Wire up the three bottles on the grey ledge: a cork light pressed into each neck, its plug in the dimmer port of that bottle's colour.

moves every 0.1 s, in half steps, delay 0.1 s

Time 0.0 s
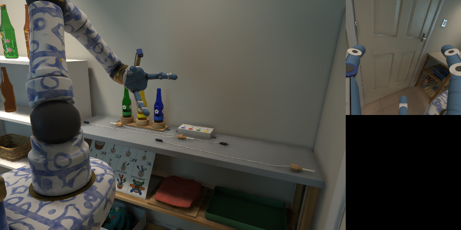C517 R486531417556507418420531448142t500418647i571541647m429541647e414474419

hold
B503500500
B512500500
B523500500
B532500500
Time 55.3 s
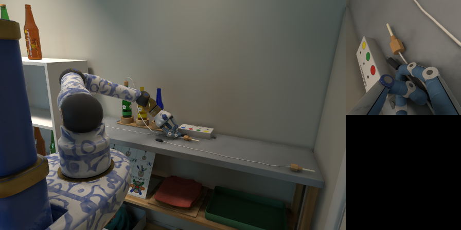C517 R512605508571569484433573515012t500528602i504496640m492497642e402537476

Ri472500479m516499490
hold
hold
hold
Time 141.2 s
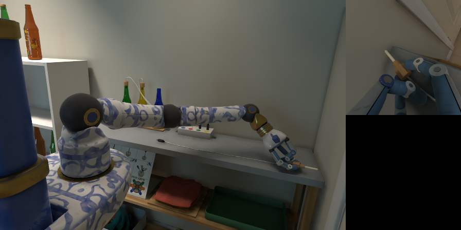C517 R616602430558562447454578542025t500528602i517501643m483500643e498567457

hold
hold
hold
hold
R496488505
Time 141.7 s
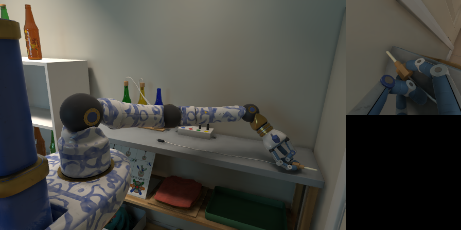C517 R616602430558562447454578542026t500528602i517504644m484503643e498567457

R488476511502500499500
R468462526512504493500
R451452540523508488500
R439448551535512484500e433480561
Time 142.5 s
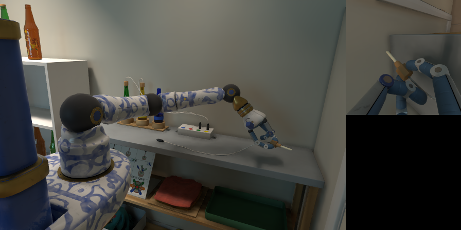C517 R598586446563569463473563573026t500528602i517504644m484503643e480559473

R420454563543518491500e424466536
R421454564539518493500e429470529
R423456564537518494500e429468524
R421456564537518496500e429470520
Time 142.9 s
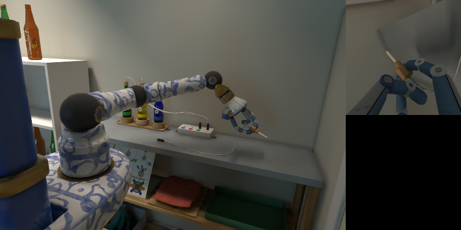C517 R581577460565573477488540591026t500528602i517504644m484503643e463553481

R421456564535518497500e429474515
R421456564533516498500
R421458564531516499500e431478507
R419458565531518499500e429482503
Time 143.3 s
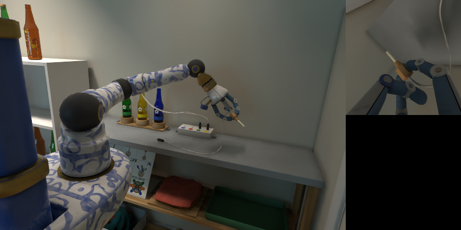C517 R565568474565575488500515599026t500528602i517504644m484503643e447547485

R421458564530518500500e435482501
R421456564530516502500e436482498
R421458564530516502500e436486495
R421460564530516502500e437488493
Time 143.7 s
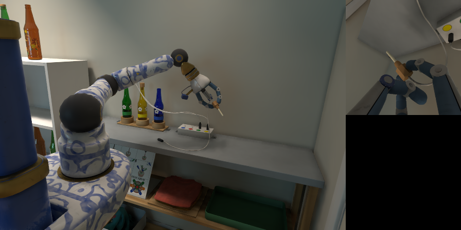C517 R548559488565576497513493599026t500528602i517504644m484503643e433543485

R419460565530516502500e441488491
R420460563530516502500e444486489
R418458564533518503500e445484486
R419460565534518505500e450488486
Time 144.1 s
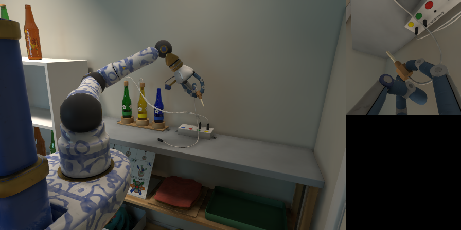C517 R531551502564576506525472593026t500528602i517504644m484503643e420541483

R421460564534518505500e454492486
R421462564535518506500e456492485
R420464563538518507500e458494484
R420462563541520510500e459492483
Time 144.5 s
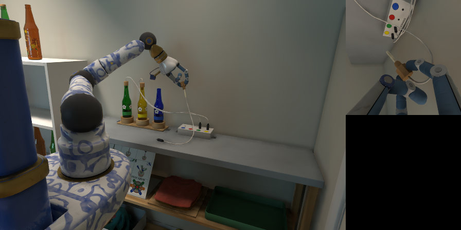C517 R514542516564575517538450578026t500528602i517504644m484503643e410539480

R422462562542520512500e464488483
R422466562543520513500e467490484
R425470560542520516500e466494482
R433476553534516514500e475496486
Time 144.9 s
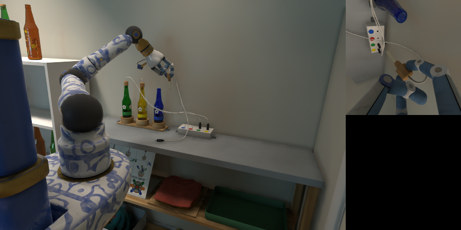C517 R497535530562573530552433553026t500528602i517504644m484503643e402537476

R446484542524510510500e481498490
R462496531514504506500
R478506518
R491508509
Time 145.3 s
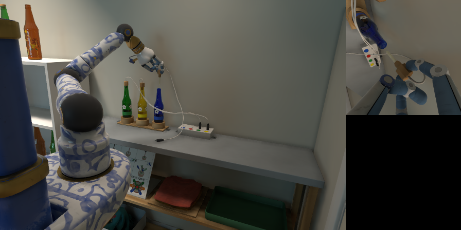C517 R487533538560571537560430538026t500528602i517504644m484503643e397537474

hold
hold
hold
hold
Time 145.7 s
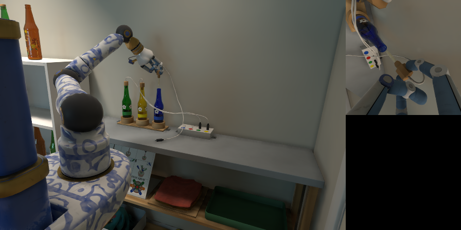C517 R486533539560571538560429538026t500528602i517504644m484503643e397537474

hold
hold
R501502497
R501508497
R502510499
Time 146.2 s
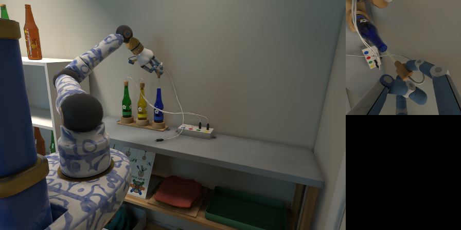C517 R487534539560571538560429538026t500528602i517504644m484503643e396538474

R504510498
R503512496
R503512496
R502510499
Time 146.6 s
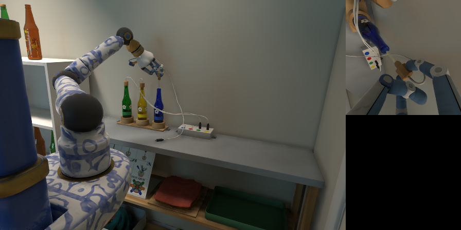C517 R487536538560571538560430539026t500528602i517504644m484503643e396539473

R502510499
R502510499
R500510500
R500510500
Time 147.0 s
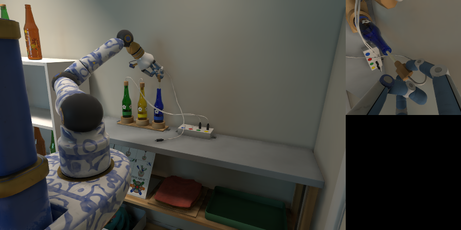C517 R487539538560571538560429538026t500528602i517504644m484503643e395540473

R500512500e501514502
R500512500
R500512500
R502510499
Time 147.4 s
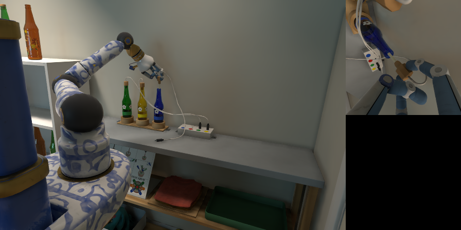C517 R487541538560571538560429538026t500528602i517504644m484503643e395542473

R502510499
R500510500
R497512499
R500514500
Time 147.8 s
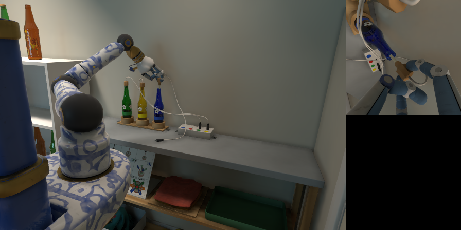C517 R487543538560571538560429538026t500528602i517505644m484504643e395544473

R500516500
R500516500
R499514498
R500516500
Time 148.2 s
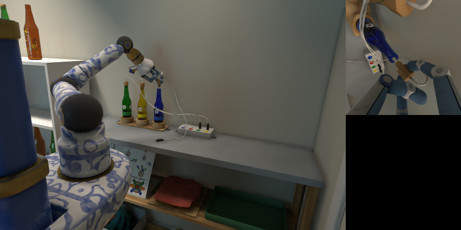C517 R487545538560571538559429538027t500528602i517507644m484506644e394545473

R501518502
R501520502
R501524502
R501526502
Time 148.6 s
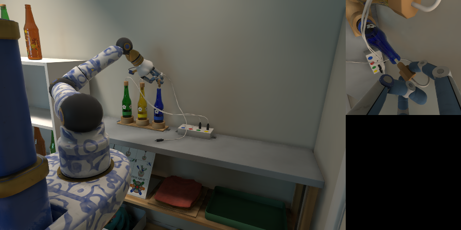C517 R487547538560570538559429538029t500528602i517512644m483510644e393546472

R501528502e501518502
R501522502
R503520501
R503520501
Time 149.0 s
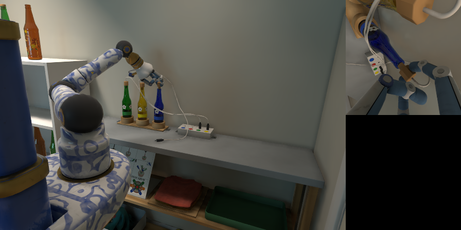C517 R486550538560570538559429538029t500528602i517511644m484509644e392549472

R503520501
R501520502
R502518504
R504518503
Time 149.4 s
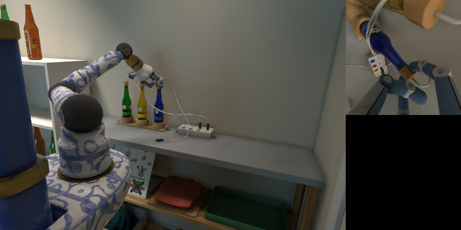C517 R486552538560571538559429538029t500528602i517511644m484509644e392550471

R503520501
R503520501
hold
hold
